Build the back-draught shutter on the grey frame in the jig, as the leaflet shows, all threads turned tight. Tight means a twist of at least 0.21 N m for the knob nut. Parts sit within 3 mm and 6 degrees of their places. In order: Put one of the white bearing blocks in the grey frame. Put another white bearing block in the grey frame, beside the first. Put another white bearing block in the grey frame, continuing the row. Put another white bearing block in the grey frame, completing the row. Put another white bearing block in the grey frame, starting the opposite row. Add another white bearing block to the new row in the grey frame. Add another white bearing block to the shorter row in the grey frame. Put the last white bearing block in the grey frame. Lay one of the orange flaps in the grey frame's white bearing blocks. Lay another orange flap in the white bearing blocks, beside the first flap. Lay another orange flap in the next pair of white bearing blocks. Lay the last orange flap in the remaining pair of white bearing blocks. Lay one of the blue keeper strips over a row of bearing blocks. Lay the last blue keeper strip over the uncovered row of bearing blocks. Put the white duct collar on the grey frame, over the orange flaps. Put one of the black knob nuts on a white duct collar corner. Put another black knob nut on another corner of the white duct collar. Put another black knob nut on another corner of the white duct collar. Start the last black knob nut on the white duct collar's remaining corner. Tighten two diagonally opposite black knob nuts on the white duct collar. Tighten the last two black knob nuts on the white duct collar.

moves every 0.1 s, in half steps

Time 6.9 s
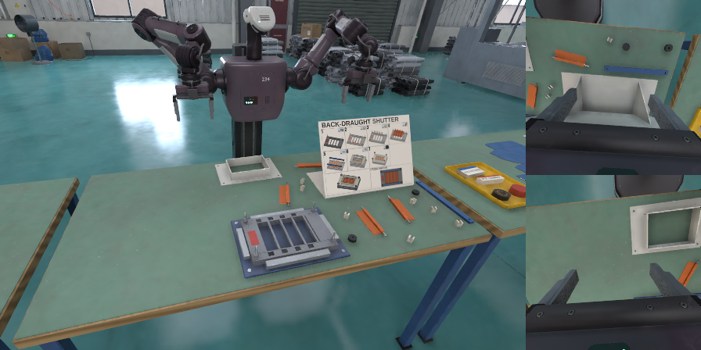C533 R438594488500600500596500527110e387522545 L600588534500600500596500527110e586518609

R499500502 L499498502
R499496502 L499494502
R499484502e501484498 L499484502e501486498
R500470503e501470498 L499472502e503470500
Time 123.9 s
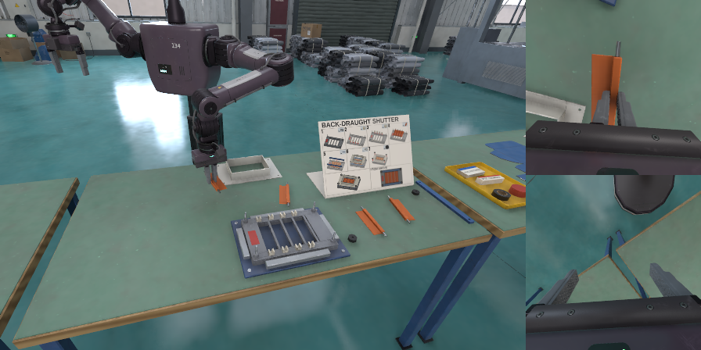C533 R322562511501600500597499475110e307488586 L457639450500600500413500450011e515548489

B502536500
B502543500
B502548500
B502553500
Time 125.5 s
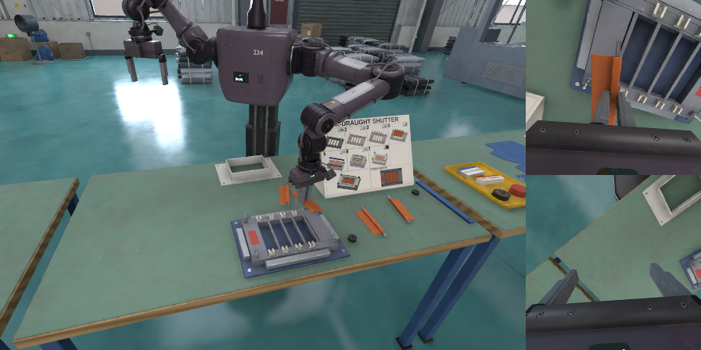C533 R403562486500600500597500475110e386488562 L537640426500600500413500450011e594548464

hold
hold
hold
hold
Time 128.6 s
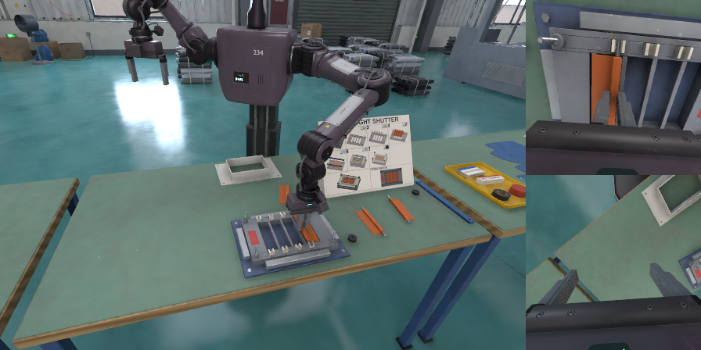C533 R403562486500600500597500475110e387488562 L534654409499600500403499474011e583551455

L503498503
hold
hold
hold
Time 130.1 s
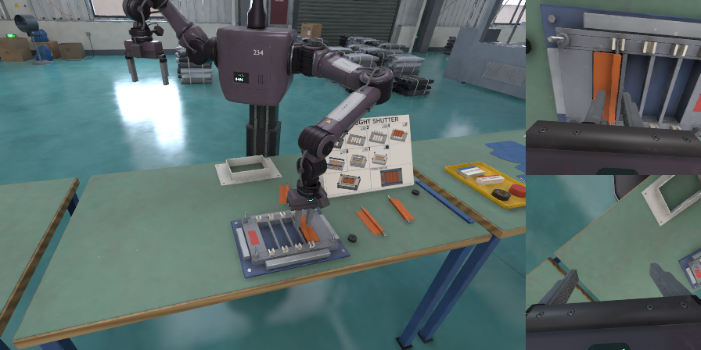C533 R403562486500600500597500475110e387488562 L534649410499600500403499476025e585549456

L495454567500514500500
L493472591501518498500e531486522
L492486604501520498500e529492522
L491492608500520500500e530494523
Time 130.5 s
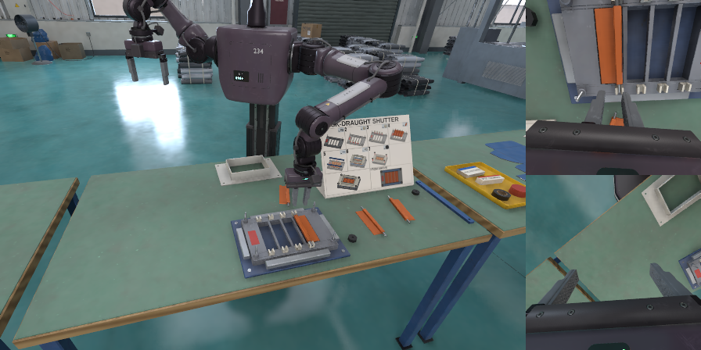C533 R403562486500600500597500475110e387488561 L533642428500600500401500489025e593546462

L492498607500518500500
L490502600500516500500
L493512579501514498500
L498524546503512500500
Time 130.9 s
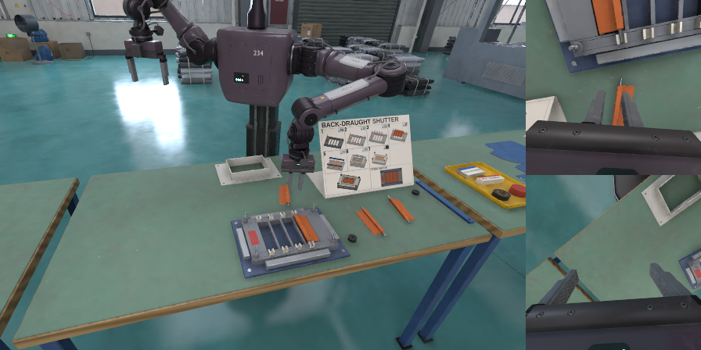C533 R403562486500600500597500475110e388489562 L531643449500600499400500501025e597547466

L497522519
L500512506500502500500
hold
L500498503
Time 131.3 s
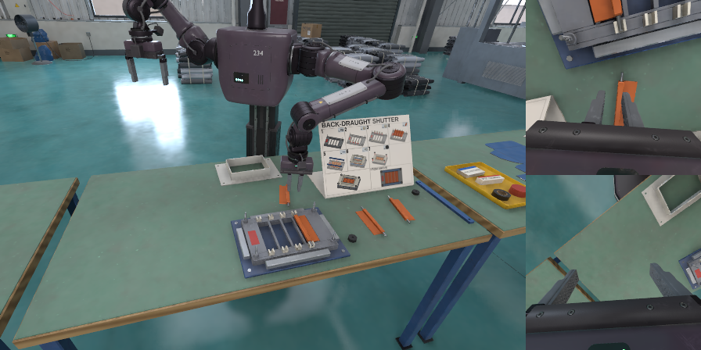C533 R403562486500600500597500475110e388489561 L531646451500600500400500504025e597548465

hold
B496498500
B485493501
B473487501
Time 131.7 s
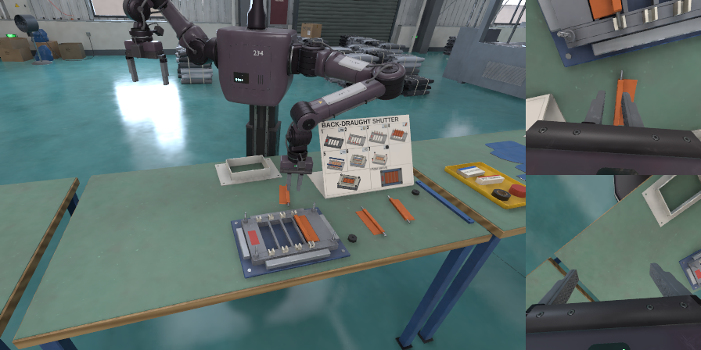C533 R402562487500600501597500475110e387489564 L531646453500600500400500504025e597548468

B469484501
B475487501
B487493501
hold
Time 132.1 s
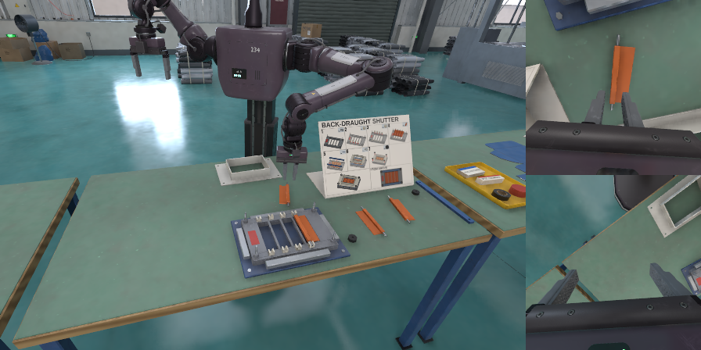C533 R399561504500600499597499475110e384489576 L528645468500600499400500504025e594548480

hold
hold
hold
hold
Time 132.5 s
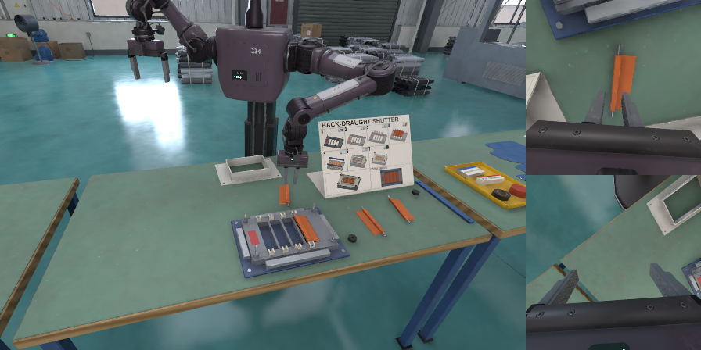C533 R400562498500600501597500475110e385488574 L528646464500600501400500504025e594548480

hold
hold
hold
hold
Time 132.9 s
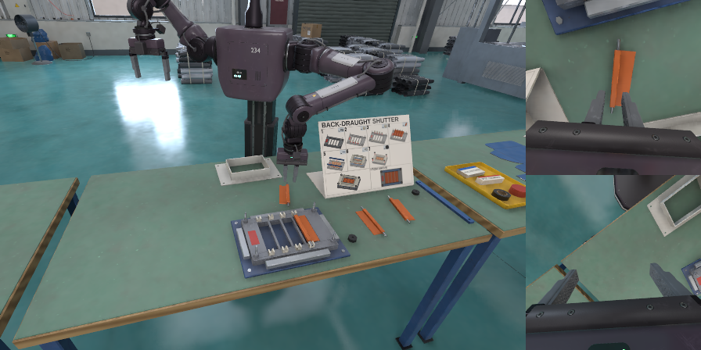C533 R400562500500600500597500475110e384489575 L528646466500600500400500504025e594548480

L501514498
L500528500
L496548499
L495564496
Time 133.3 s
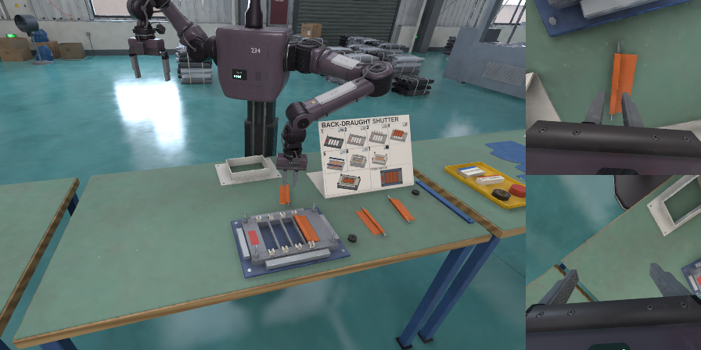C533 R400562500500600500597500475110e384489575 L528652465500600500400500504025e593551478

L498558496
L501538498
L500516503
L500502503
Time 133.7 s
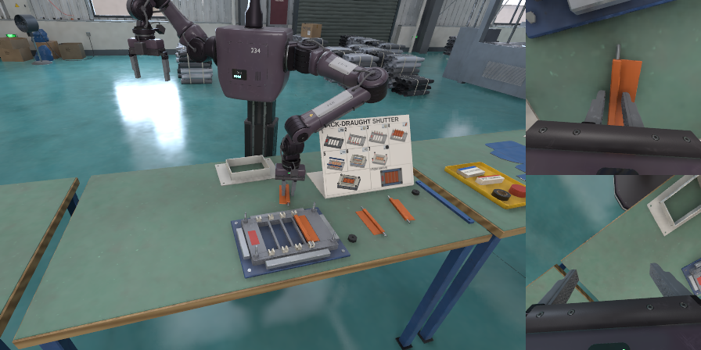C533 R400562500500600500597500475110e384489575 L527661464500600500400500504025e591555477

hold
hold
L502502501500500500475
hold
hold
